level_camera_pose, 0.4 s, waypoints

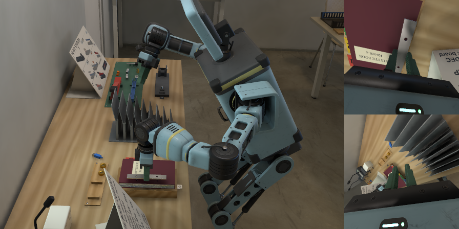R -104 850 1732, -33 86 -39, 45 50 74, 18. L -57 1044 1315, 0 100 1, 0 1 -100, 23. Base. Camera 1916, 2 51 86, 100 -4 0
R474713683467586461545550574018 L486761579500600501500501400023 B500500500

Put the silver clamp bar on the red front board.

L486763579500600501500501400000
